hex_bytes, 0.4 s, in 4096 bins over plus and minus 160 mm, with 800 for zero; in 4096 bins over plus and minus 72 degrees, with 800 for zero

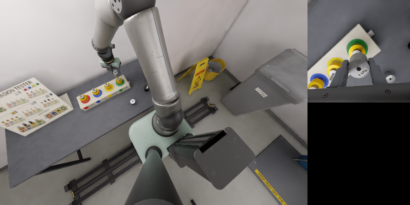R -262 587 454, 0 100 1, 100 0 -8, 38. Base. Camera 756, 0 93 37, 100 0 0

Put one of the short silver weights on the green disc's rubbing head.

7D47C786E7FE800808BE4800800800
